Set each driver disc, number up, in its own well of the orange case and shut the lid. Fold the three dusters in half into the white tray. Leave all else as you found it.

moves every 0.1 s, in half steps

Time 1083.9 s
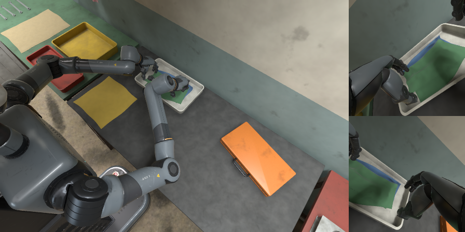C562 R506713400505600505567493574062t517507624i527586625m506586625r487540567e490689293 L463722436493600493434490426071t516497624i528410625m506410625r487460567e361671406

R489496467496500502500t500495500i500504500m500505500 L481504479494500505500t501508500i501492500m500492500
R490496476t500498500m500502500 L485504484495500504500t501503500i500497500m500496500
R495496484t500497500i500503500m500503500 L490502490496500502500t500508500i501492499m500492499
R499496492 L495500494t500510498i501492499m500489499
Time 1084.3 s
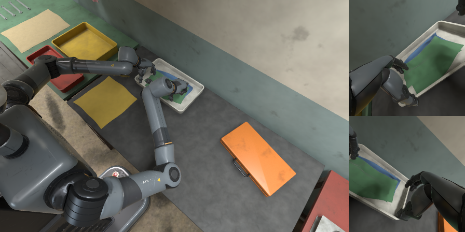C562 R504712395504600504567494574069t516504624i527589625m506589625r487540567e490691288 L460722433491599490434487426085t517504624i528403625m506403625r487460567e358671406

R500500497499500502500 L498500499499500502500t500510498i501492499m500489500
L500500500i501493498
Li500496499m500497500
hold
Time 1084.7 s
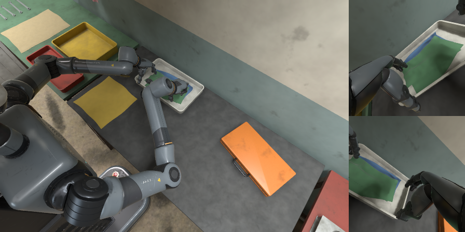C562 R504712395503600504567495574070t516504624i527590625m506590625r487540567e490691288 L460722433491599490434486426096t517512622i529394623m506393625r487460567e358671406

Lt500501500
hold
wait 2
L498502499
L495504496
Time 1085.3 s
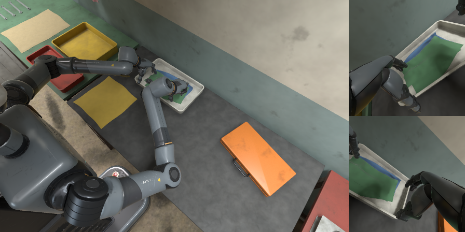C562 R504712395503600504567495574070t516504624i527590625m506590625r487540567e490691288 L460723433491599490434486426096t517513622i529393623m506393625r487460567e358671406

L495508494
L495508494
L495510494
L495510496
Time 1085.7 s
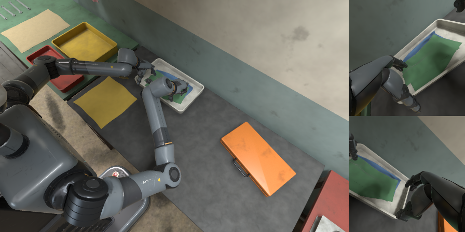C562 R504712395503600504567495574070t516504624i527590625m506590625r487540567e490691288 L459724431491599490434486426096t517513622i529393623m506393625r487460567e357672406

L495508496
L495508494
L495508494
L496508495
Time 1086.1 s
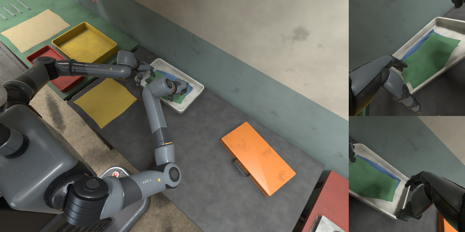C562 R504712395503600504567495574070t516504624i527590625m506590625r487540567e490691288 L458726430491599490434486426096t517513622i529393623m506393625r487460567e356673405

L496510495
L495510494
L495510496
L495508496
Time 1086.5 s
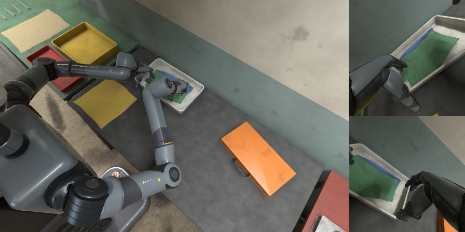C562 R504712395503600504567495574070t516504624i527590625m506590625r487540567e490691288 L457728429491599490434486426096t517513622i529393623m506393625r487460567e355674405

L496510495
L496510495
L496510495
L495508496
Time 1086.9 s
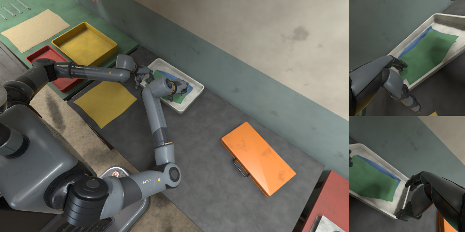C562 R504712395503600504567495574070t516504624i527590625m506590625r487540567e490691288 L456730428491599490434486426096t517513622i529393623m506393625r487460567e354675404

L495510496
L498510496
L498510496
L498510496
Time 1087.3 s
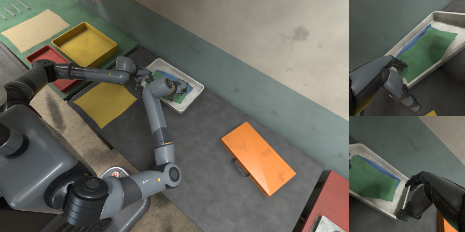C562 R504712395503600504567495574070t516504624i527590625m506590625r487540567e490691288 L455733428490599490434486426096t517513622i529393623m506393625r487460567e353676404

L497510498
L498510499
L498510499
hold
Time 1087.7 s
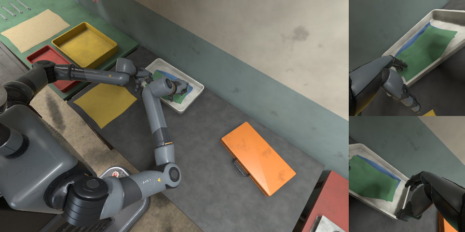C562 R504712395503600504567495574070t516504624i527590625m506590625r487540567e490691288 L455735427491599490434486426096t517513622i529393623m506393625r487460567e353677403

hold
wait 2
L500502500
hold
L500502500
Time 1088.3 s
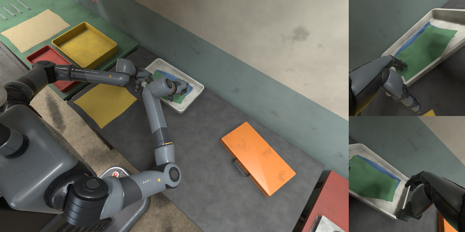C562 R504712395503600504567495574070t516504624i527590625m506590625r487540567e490691288 L455735427491599490434486426096t517513622i529393623m506393625r487460567e353677403

L500502500
hold
L498504499
hold
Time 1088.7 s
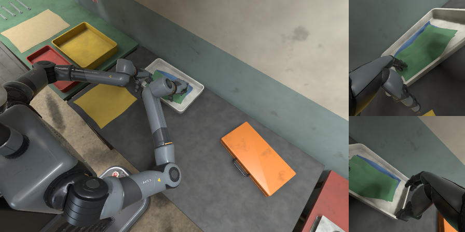C562 R504712395503600504567495574070t516504624i527590625m506590625r487540567e490691288 L455736427491599490434486426096t517513622i529393623m506393625r487460567e353677403

L500502497
L499502494
L496502492
L494502491
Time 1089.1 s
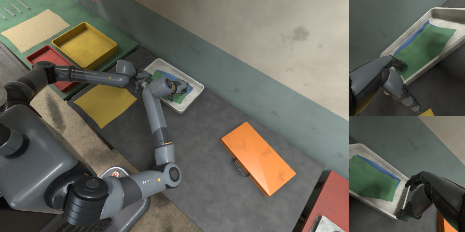C562 R504712395503600504567495574070t516504624i527590625m506590625r487540567e490691288 L454737426491599490434486426096t517513622i529393623m506393625r487460567e352677403

L495502489
L495502489
L496502492
L496502495
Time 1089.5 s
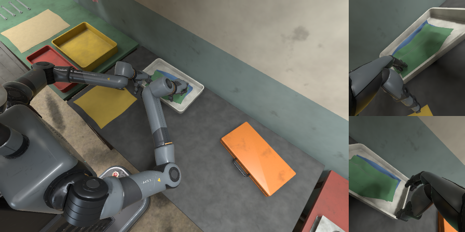C562 R504712395503600504567495574070t516504624i527590625m506590625r487540567e490691288 L454737424491599490434486426096t517513622i529393623m506393625r487460567e351678402

hold
hold
hold
L502498501
L504498505
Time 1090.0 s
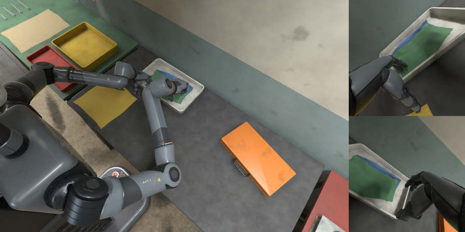C562 R504712395503600504567495574070t516504624i527590625m506590625r487540567e490691288 L453737424491599490434486426096t517513622i529393623m506393625r487460567e351678402

L506498509
L506496509
L506498509
L506500509500502500500
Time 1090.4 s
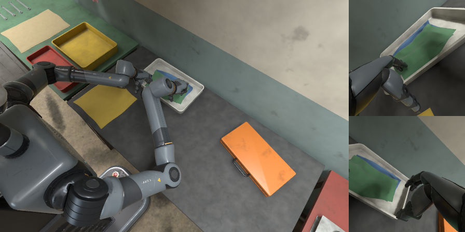C562 R504712395503600504567495574070t516504624i527590625m506590625r487540567e490691288 L455737426490599490434486426096t517513622i529393623m506393625r487460567e352678403

L506500509
L504500508
L502502504
L502504501
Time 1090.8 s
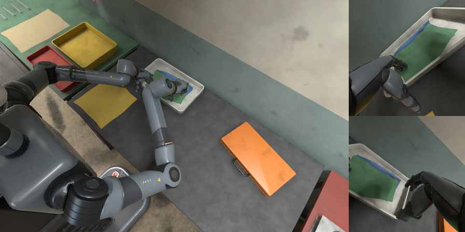C562 R504712395503600504567495574070t516504624i527590625m506590625r487540567e490691288 L456737428490599490433486427096t517513622i529393623m506393625r487460567e353678403

L500506500
L500506500
hold
L500504500
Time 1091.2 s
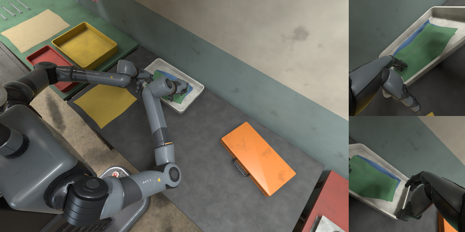C562 R504712395503600504567495574070t516504624i527590625m506590625r487540567e490691288 L456738428490599490433486427096t517513622i529393623m506393625r487460567e354678403

L500506500
hold
L498504499
L500500500
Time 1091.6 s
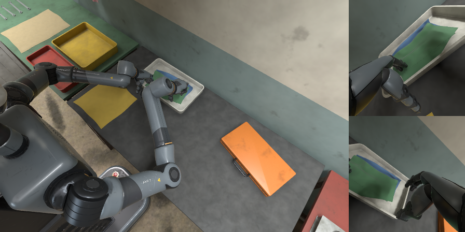C562 R504712395504600504567495574070t516504624i527590625m506590625r487540567e490691288 L456739428491599490433486427096t517513622i529393623m506393624r487460567e354678402

hold
hold
L500500500
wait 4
L498502499
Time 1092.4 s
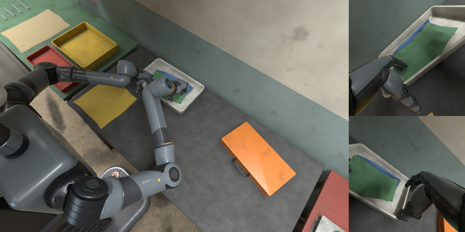C562 R504712395503600504567495574070t516504624i527590625m506590625r487540567e490691288 L456739428490599490433486427096t517513622i529393623m506393624r487460567e354678402

hold
L498504499
L498504496
L497502493
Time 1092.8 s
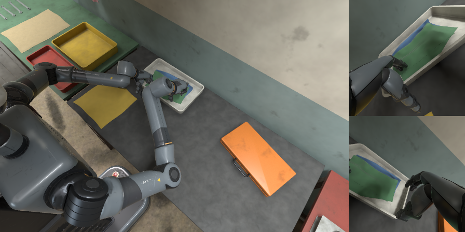C562 R504712395504600504567495574070t516504624i527590625m506590625r487540567e490691288 L455739427491599490433486427096t517513622i529393623m506392624r487460567e353679402

L494502491m500501501
L493502490
L494502488m500502501
L495502489
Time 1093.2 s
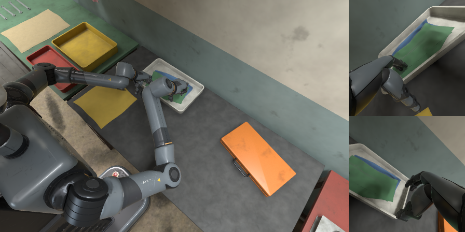C562 R504712395503600504567495574070t516504624i527590625m506590625r487540567e490691288 L454739425491599490433487427096t517513622i529393623m506391625r487460567e352679402

Lm500503501
hold
Lm500503500
Lm500503500
Lm500503500
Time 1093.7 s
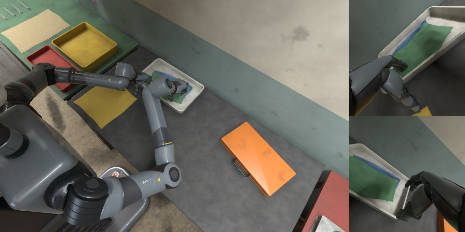C562 R504712395503600504567495574070t516504624i527590625m506590625r487540567e490691288 L454739425491599490433487427096t517513622i529393623m506393625r487460567e352679402

L500502503
L504502505
L504502508
L505504511
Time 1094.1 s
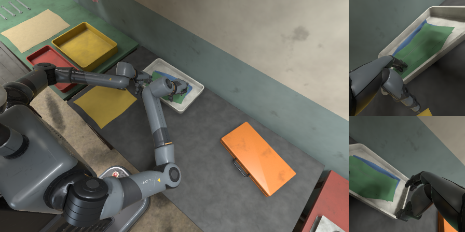C562 R504712395504600504567495574070t516504624i527590625m506590625r487540567e490691288 L455739426491599490433486427096t517513622i529393623m506396625r487460567e352679402

L506504512m500499500
L506504512m500498500
L505504511m500497500
L505504511m500496500
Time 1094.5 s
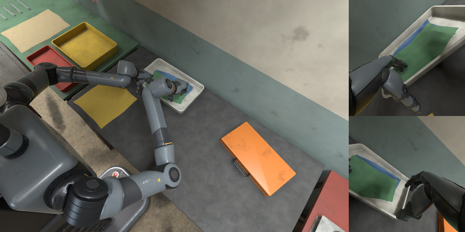C562 R504712395504600504567495574070t516504624i527590625m506590625r487540567e490691288 L456739428491599490433487427096t517513622i529393623m506396625r487460567e354679402

L506504509
L505504506m500496500
hold
Lm500497500
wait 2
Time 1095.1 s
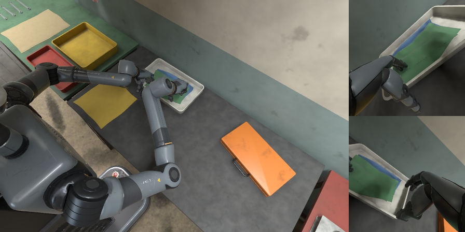C562 R504712395504600504567495574070t516504624i527590625m506590625r487540567e490691288 L457739429491599490433487427096t517513622i529393623m506392625r487460567e355679402

L498496503
L496488505497498500500
L494480508
L490472510m500501500
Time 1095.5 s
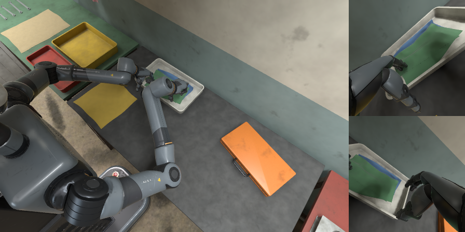C562 R504712395503600504567495574070t516504624i527590625m506590625r487540567e490691288 L456736431491599489434486426096t517513622i529393623m506391625r487460567e354678403

L485468514m500502500
L479470515
L478476516
L479480515
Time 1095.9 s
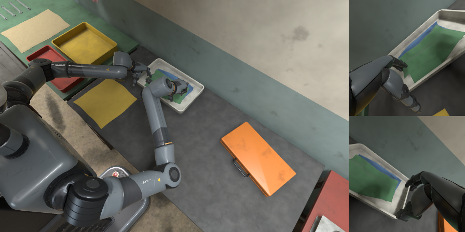C562 R504712395503600504567495574070t516504624i527590625m506590625r487540567e490691288 L452730434491599489434486426096t517513622i529393623m506393625r487460567e350675404

L489488509
hold
hold
hold
hold
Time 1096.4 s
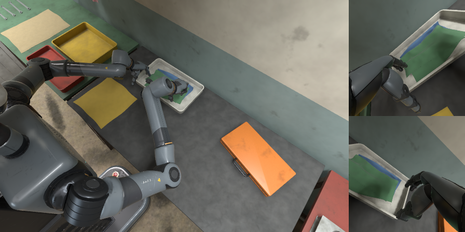C562 R504712395503600504567495574070t516504624i527590625m506590625r487540567e490691288 L451729435491599489434486426096t517513622i529393623m506393625r487460567e349674404

Lm500501500
Lm500517499
Li500501500m500547486
Lm500556466
Li500501500m500544454
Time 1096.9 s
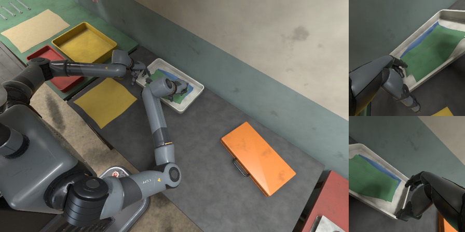C562 R504712395503600504567495574070t516504624i527590625m506590625r487540567e490691288 L451729435491599489434486426081t517513622i529395624m506436612r487460567e349674404

Lm500520463
hold
hold
hold
